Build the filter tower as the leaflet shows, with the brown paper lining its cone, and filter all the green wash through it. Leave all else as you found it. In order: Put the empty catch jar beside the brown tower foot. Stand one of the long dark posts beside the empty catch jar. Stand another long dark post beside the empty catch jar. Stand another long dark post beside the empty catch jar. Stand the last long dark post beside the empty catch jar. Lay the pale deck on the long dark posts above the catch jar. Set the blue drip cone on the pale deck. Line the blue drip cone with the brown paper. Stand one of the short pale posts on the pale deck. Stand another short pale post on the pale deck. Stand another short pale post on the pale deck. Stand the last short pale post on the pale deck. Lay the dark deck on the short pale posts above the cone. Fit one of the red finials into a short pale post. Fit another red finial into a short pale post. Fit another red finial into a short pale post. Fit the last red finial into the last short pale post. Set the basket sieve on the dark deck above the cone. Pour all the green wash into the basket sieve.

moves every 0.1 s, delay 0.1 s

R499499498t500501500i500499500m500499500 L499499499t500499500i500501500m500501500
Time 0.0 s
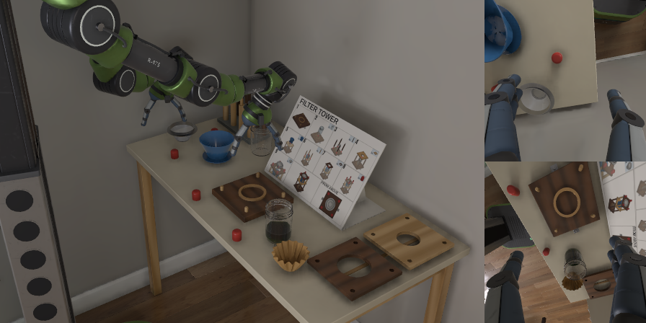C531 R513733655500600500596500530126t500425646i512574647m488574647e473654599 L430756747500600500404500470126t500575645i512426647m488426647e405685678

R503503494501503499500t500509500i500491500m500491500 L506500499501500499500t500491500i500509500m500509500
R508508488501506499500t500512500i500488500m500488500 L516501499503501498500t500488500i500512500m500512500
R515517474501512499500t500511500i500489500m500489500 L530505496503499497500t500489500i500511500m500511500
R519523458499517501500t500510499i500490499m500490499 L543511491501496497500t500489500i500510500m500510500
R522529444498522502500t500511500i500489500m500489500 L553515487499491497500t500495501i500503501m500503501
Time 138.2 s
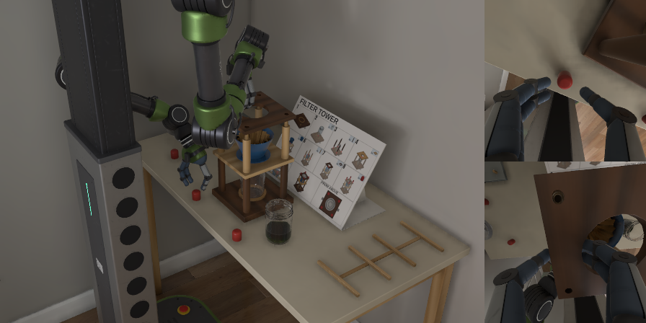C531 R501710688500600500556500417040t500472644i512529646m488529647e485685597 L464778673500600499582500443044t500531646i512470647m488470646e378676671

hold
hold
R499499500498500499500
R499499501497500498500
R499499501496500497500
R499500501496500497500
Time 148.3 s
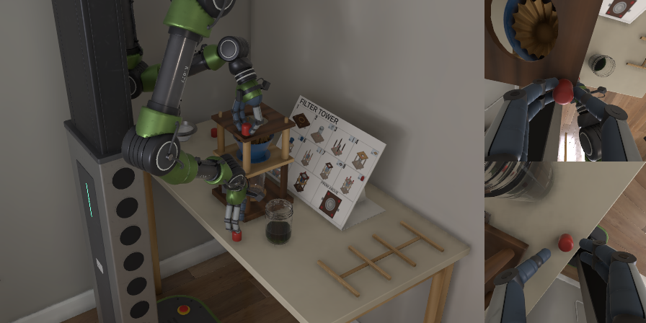C531 R499777619501600500467500405044t500469646i512529647m488530647e452671546 L507712647497600502566503425020t500518645i512482646m488480646e418686679

hold
hold
Lt500486495m500515494
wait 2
R499506501 Lt500493498i500507498m500508498
R499512501500501501500 L499500501t500499500i500500501m500500501
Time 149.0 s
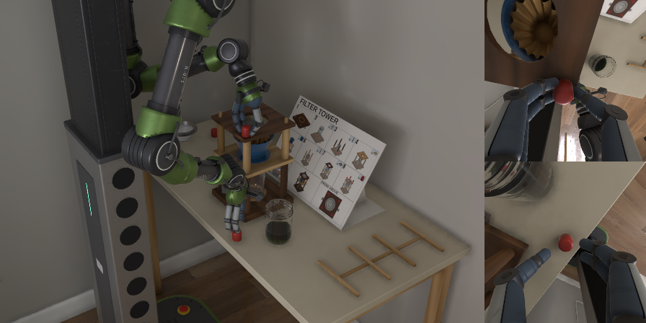C531 R499777619501600500467500405044t500469646i512529647m488530647e452671546 L507713647497600502566503425020t500518645i512482646m488481646e418686679

R498520502 Lt500501500i500498500m500498500
R499524502t500505500i500495500m500495500 L500499500t500502500i500497500m500497500
R499524501m500494500 L500491500t500503499i500496499m500496499
R500520501t500506500i500494500 L500481500t500507500i500493500m500494500
R499513500t500506500i500494500m500494500 L499470502t500507500
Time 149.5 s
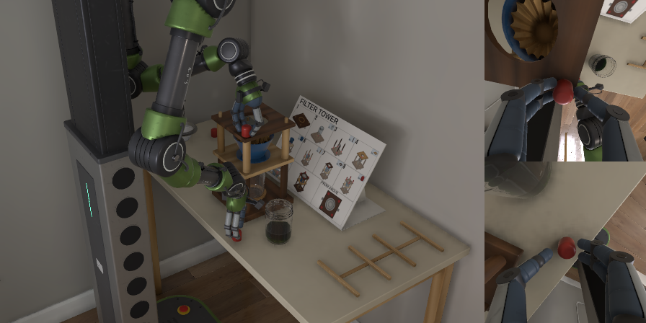C531 R499785620500600500467500406036t500473646i512526647m488526647e454674549 L507712647497600502566503425027t500521645i512478646m488477646e418686679

Rt500506500i500494500m500494500 L497464507m500497500
Rt500506500i500494500m500494500 L491464522m500499500
Rt500506500i500494500m500494500 L484468539
Rt500501500i500494500m500497500 L477477554
Rt500506497i500495498m500495498 L472487564500500500500
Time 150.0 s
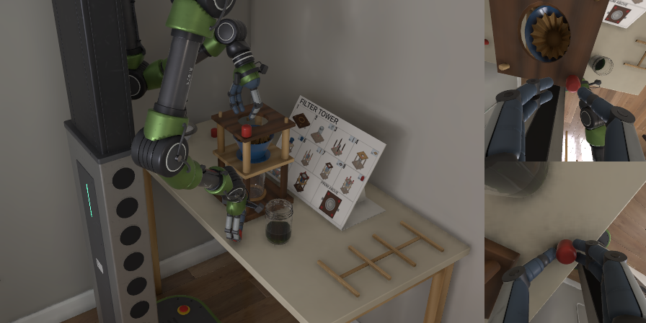C531 R499787620500600500467500406023t500479646i512519647m488520647e456675550 L503699656497600501566503425037t500528645i512473646m488473646e419686678

Rt500513495i500491496m500490496 L470499567
R499498500t500519492i500488495m500486495 L468509568
R500489500t500517493m500487495 L468517567
R500477500i500487495 L469523566500499500500
R499460500t500515494m500487495 L470529564
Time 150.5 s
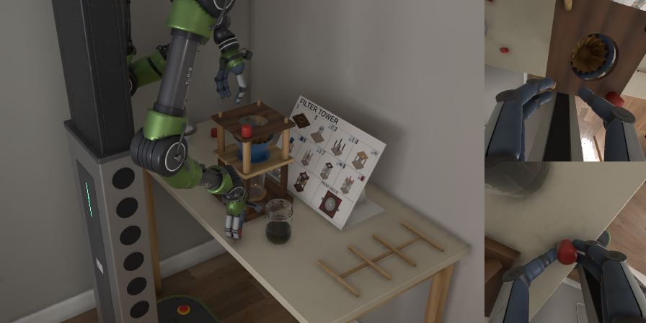C531 R498786620500600500467500406019t500482644i512518647m488518646e455674550 L493701680497600501566502425037t500528645i512473646m488473646e410685677

R498444501500499499500i500486495 L470533562t500503500i500497500m500497500
R496432503501497500500 L470538560
R494426505501495500500 L471541558500500500500i500497500
R491424508501492500500 L471546555
R487423512501489499500 L470549552
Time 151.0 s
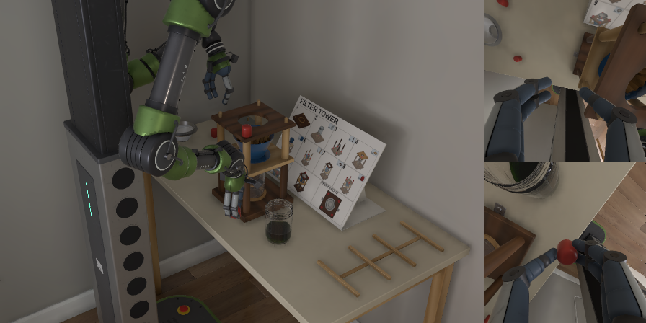C531 R497761621500600501471501404019t500482644i512518646m488518646e451667538 L481715705498600500567501426043t500530645i512470647m488470646e406684668

R483425518501485499500 L468552548
R480427523501483500500 L465554544500499500500
R479431530500481500500 L462555540
R481433537500480500500 L460556536501498500500
R486437545499481500500 L457556533501497500500
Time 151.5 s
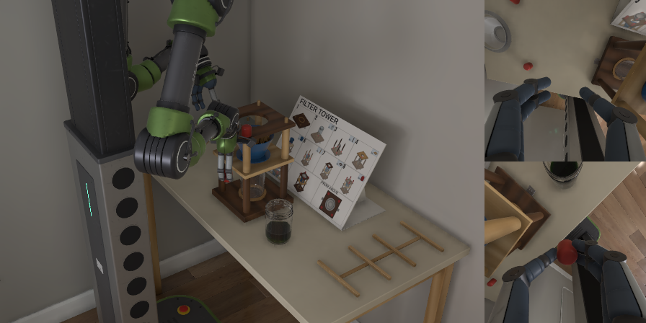C531 R491736629500600502489502401019t500482644i512518646m488518646e461664530 L470733721498600499567500426043t500531645i512470647m488470646e409684664

R491440550499483501500 L456557530501497500500
R494443554498485501500 L455557528501497499500
R495444557498485501500 L455557527501497499500
R495446559499484500500 L456557526501497499500
R495449560499482500500 L457556526501497500500
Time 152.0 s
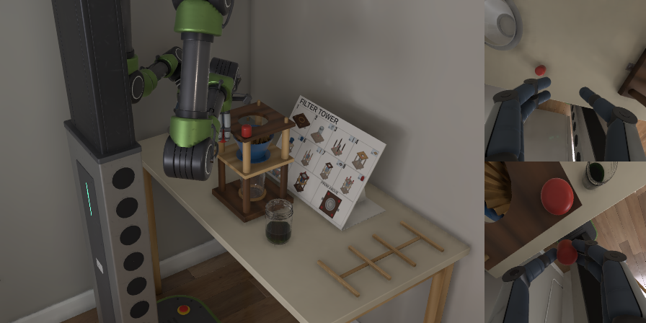C531 R488713648500600501511501401019t500482644i512518646m488518646e473676545 L453755732500600499570500429043t500531645i512470647m488470646e415685664

R494456562500481500500 L462553524
R495466563500480500500 L468548521
R495484559500481500500 L476539516
R495501551500482500500 L484529512
R496515536500487500500 L490518507
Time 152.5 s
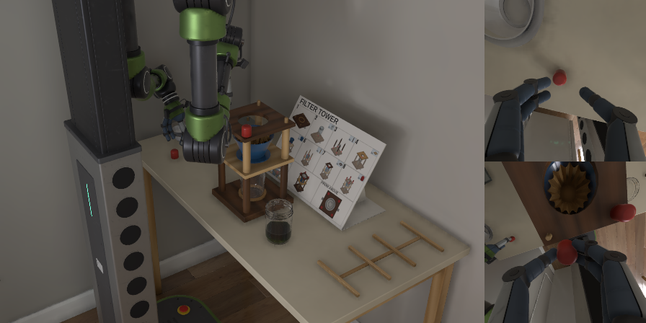C531 R486700674500600500538500407019t500482644i512518646m488518646e481686583 L440775742500600500572500430043t500531645i512470647m488470646e419686675

R497520520
R498516508
R499510501 L500500498500499500500
hold
L500499499
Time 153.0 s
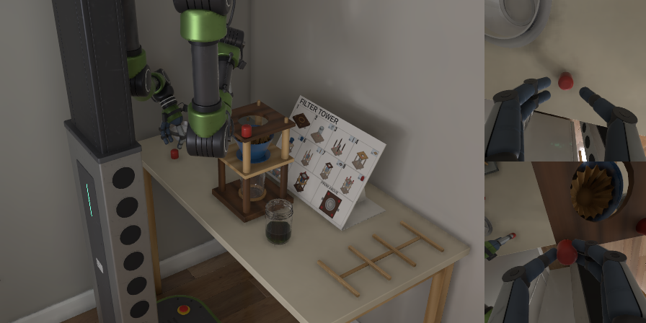C531 R485706679500600500544500410019t500482644i512518646m488518646e481686586 L439777742500600500572500431043t500531645i512470647m488470646e419686676

hold
hold
hold
hold
Rt500514495i500485494 L500499498
hold
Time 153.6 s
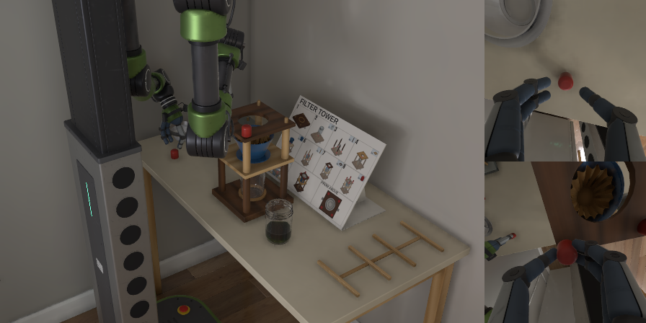C531 R486706679500600500544500410019t500482644i512518646m488518646e481686586 L439777742500600500572500431043t500531645i512470647m488470646e419686676

L500499498
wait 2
R499499499499500501500
R499499499497500501500
R499500500496500502500
R499500500495499502500
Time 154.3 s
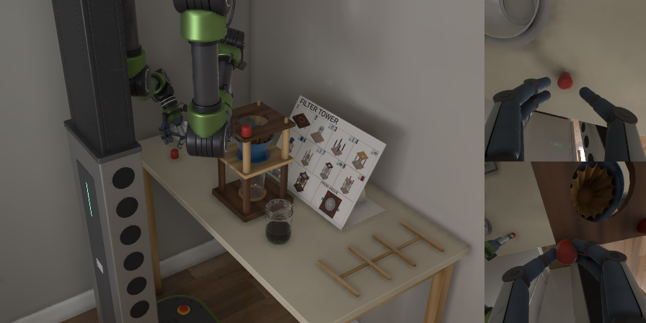C531 R485706679499600498544499410019t500482644i512518646m488518646e481686587 L439777742500600500572500431043t500531645i512470647m488470646e419686676

R499502499
R499503499
R499505498499500500500
R499506498
R499506498
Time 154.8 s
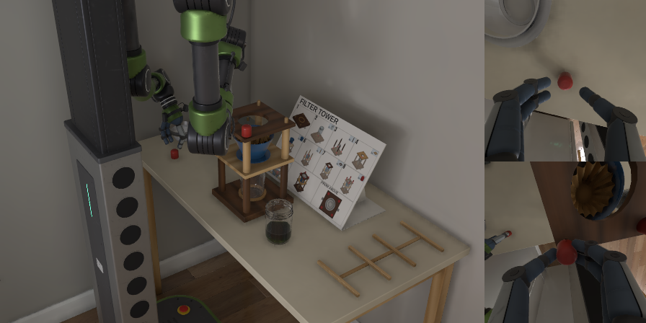C531 R485707679498600494544496410019t500482644i512518646m488518646e482686589 L439777742500600500572500431043t500531645i512470647m488470646e419686676

R499506499
R500506499
R500506499
R500507499
R499507499
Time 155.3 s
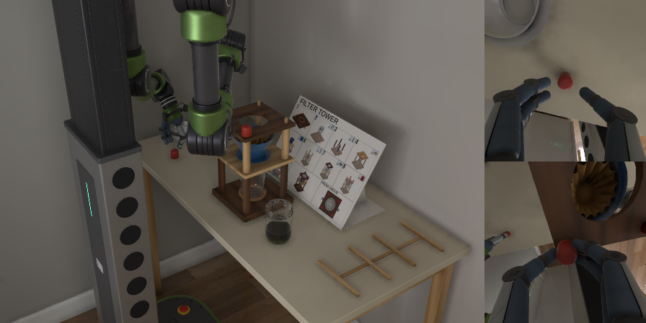C531 R485710679498600494544496410019t500482644i512518646m488518646e481686588 L439777742500600500572500431043t500531645i512470647m488470646e419686676

R499507499
R499506499
R500505498
hold
hold
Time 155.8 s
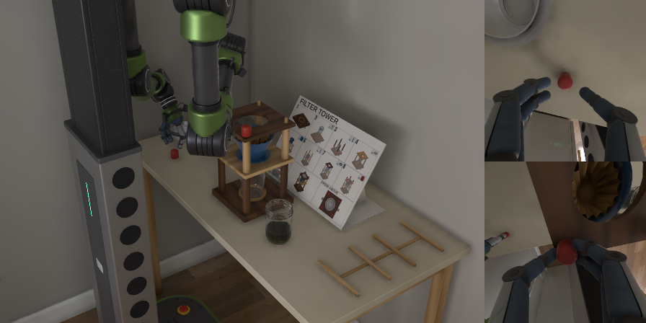C531 R485712680498600494544496410019t500482644i512518646m488518646e481686587 L439777742500600500572500431043t500531645i512470647m488470646e419686676

hold
R499500499
hold
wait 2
Rt500511497i500489496m500490497 L500506498
R500499499t500504499i500496499m500497499 L500513497501500500500
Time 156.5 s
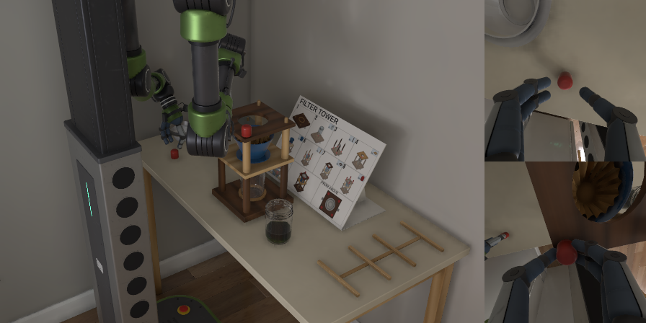C531 R485713679498600494544496410019t500482644i512518646m488518646e481686587 L439777742500600500572500431043t500531645i512470647m488470646e419686676

Rt500499500i500501500m500501500 L500521496
R500497499t500498500i500502500m500502500 L500525497t500497500i500504500m500504500
R500490499t500497500i500503500m500503500 L500524498t500496500i500505500m500505500
R500479500t500496500i500504500m500504500 L499520499
R503469498500501501500t500493500i500507500m500508500 L499513499t500496500i500505500m500505500
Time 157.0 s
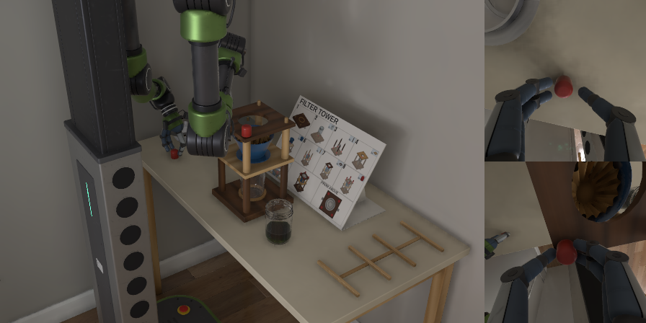C531 R485711679498600494544496410025t500478645i512521646m488521646e481686587 L439785741500600500573500431037t500528645i512473647m488474646e420686679

R508462494500503502500m500506500 Lt500496500i500505500m500504500
R520461481500507506500m500504500 Lt500496500i500505500m500504500
R533465467500511511500 Lt500496500i500505500m500504500
R544477454500515515500 Lt500496500i500505500m500504500
R551490446500518517500 Lt500496500i500505500m500504500
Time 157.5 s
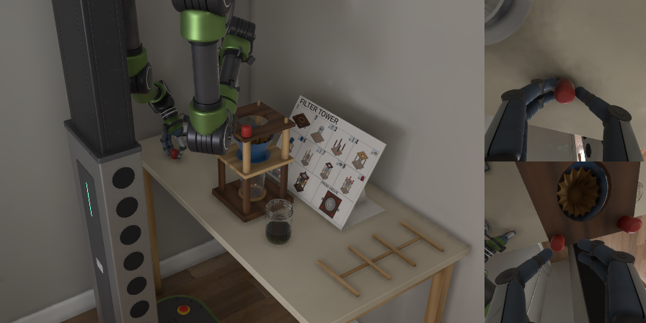C531 R491698674490599495538499407038t500472645i512527647m488527647e482686590 L439788742500600500572500431026t500522645i512480647m488479646e420686681

R552503442500519517500 Lt500501500i500501500m500504500
R552514441499519517500t500495500i500505500m500505500 L500497499m500504500
R550521441499519516500t500487500i500513500m500513500 L500489499t500499500i500502499m500501500
R550525442500519516500t500479500i500521500m500521500 L501479498t500491498i500507498m500503499
R548530442500519516500t500475500i500525500m500525500 L508464495500501500500t500485495i500511496m500507497
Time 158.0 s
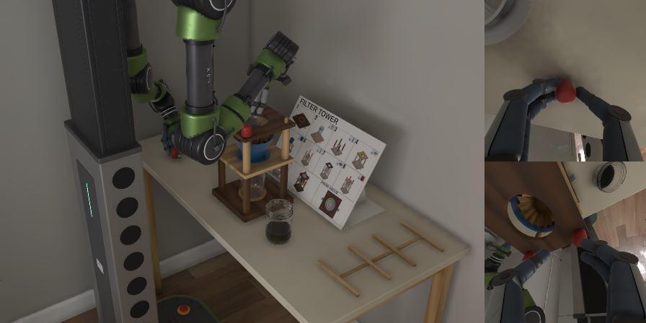C531 R511700653467594500513505401052t500465645i512534647m488534647e476686581 L439787741500600500573500431024t500523645i512481647m488483647e420686680

R547535443500519517500t500482500 L516451489i500510497
R544543447500519517500 L525443483500502500500t500488496i500511497m500508497
R542550451500518517500 L533439478500502500500t500487496i500513496m500510497
R539557456500518516500 L538440475500503500500t500486495i500515495m500511496
R536562460499517515500 L542441473500503500500t500485494i500516494m500512495
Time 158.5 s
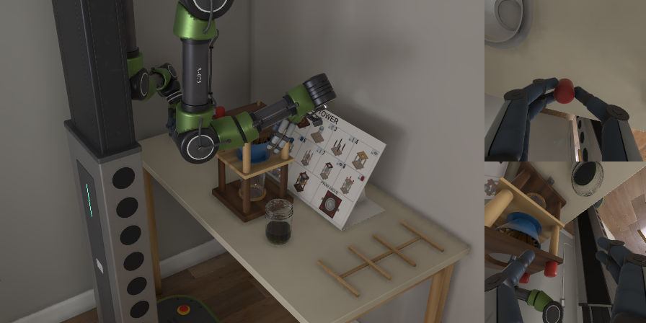C531 R528715633448585512487506401095t500443645i512556647m488555647e473686584 L447768737499600501571501430020t500519645i512482647m488483646e418685670

R534565463499516514500 L543443472500503499500
R532565465499514513500 L545444471499503499500m500511496
R530559466499512511500 L545446470499503499500
R528550468499509509500 L546446469499503499500
R524537472499506505500 L546447468499504499500
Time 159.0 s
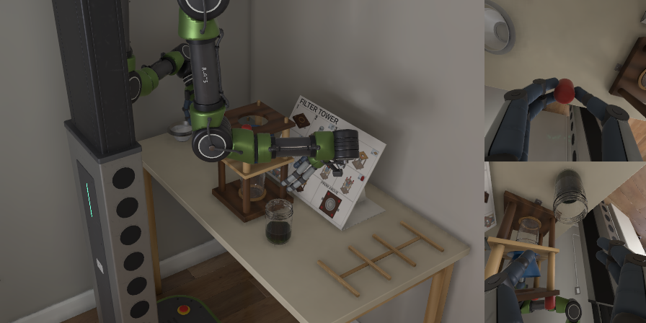C531 R540738620436573523467501406095t500443645i512556647m488556647e483686587 L464746726499600501568501427020t500519644i512482647m488483646e412684663

R519526478 L545447468
R512514486500502500500 L545447468500503499500
L544447468500503499500
R501502497 L545448468499503499500
L545449467499504500500
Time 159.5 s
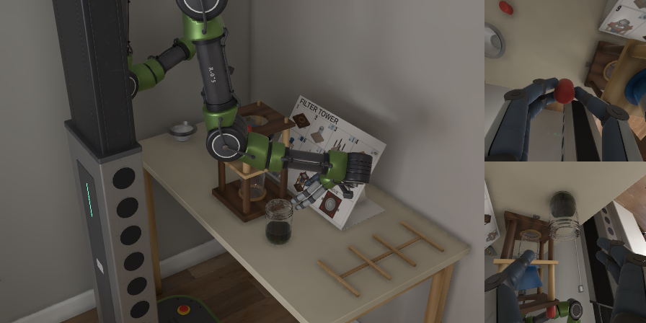C531 R547746613435571526463500407095t500443645i512556647m488556647e493685586 L481726714500600501565501424020t500519644i512482647m488483646e409685667

L547451465
L548454463499503500500
L549458460499503499500
L550462457499503499500
L551466454499503499500
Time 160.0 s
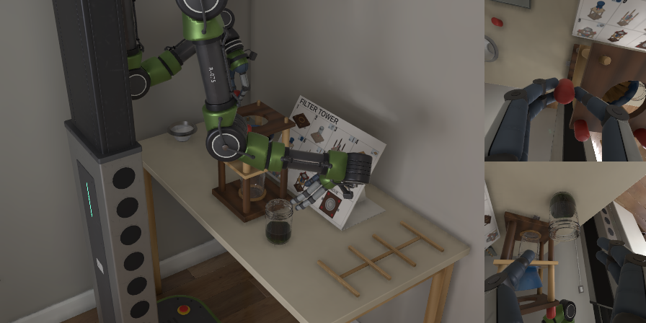C531 R547747613435571526463500407095t500443645i512556647m488556647e493685586 L500709701499600501562501421020t500519644i512482647m488483646e417686677

L552470453500503499500
L553475451500504499500
L553480451
L554488449499504500500
L552497450499503500500
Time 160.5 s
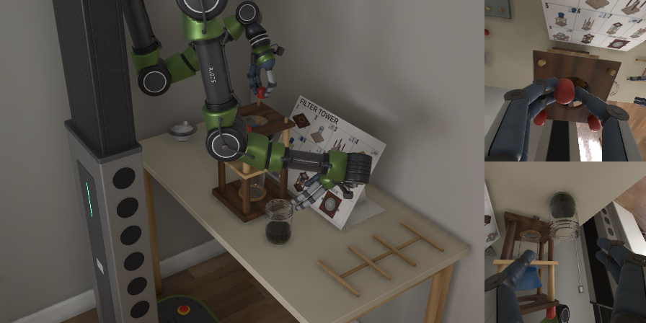C531 R547747613435571526463500407095t500443645i512556647m488556647e493685586 L520699683500600501559501419020t500519644i512482647m488483646e434685682

R499499500 L546509455499503500500
L537519463
L524525475
L513525486500501499500
L505518495
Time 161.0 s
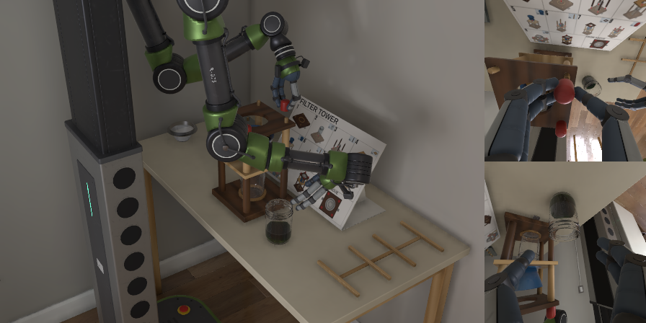C531 R547747613435571526463500407095t500443645i512556647m488556647e493685586 L536703668499600501556501417020t500519644i512482647m488483646e447682679

hold
hold
hold
hold
hold
hold
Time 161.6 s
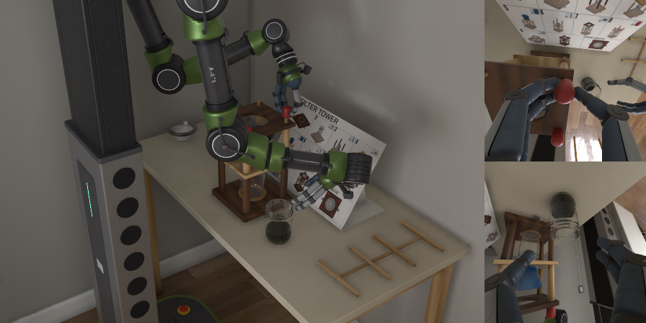C531 R547747613435571526463500407095t500443645i512556647m488556647e493685586 L537707667499600501555501417020t500519644i512482647m488483646e447682679

hold
R498499501 L497499501
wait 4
L498499501
L499499502501500500500
L499499503
L499500503502500500500
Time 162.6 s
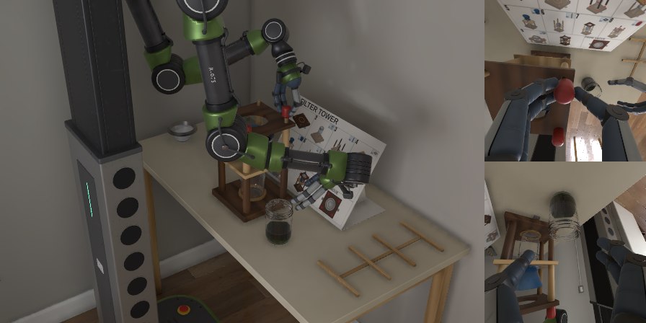C531 R547747613435571526463500407095t500443645i512556647m488556647e492685586 L537707667499600501555501417020t500519644i512482647m488483646e447682679

L499501503
L499503502
L499504501
L498505500t500486495i500517493
L498506500
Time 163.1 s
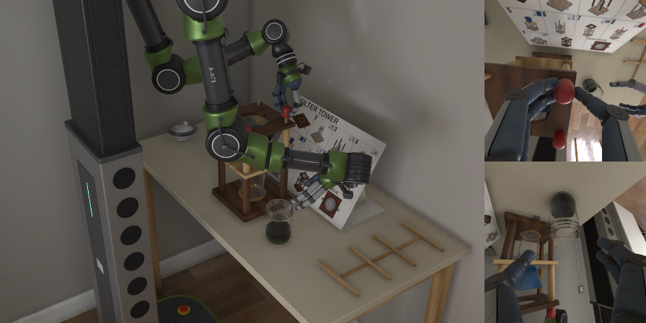C531 R547747613435571526463500407095t500443645i512556647m488556647e492685586 L537708668499600503555503417020t500519644i512482647m488483646e447682679

L498507500
L498507500
L498506500
L499506500
L499506501
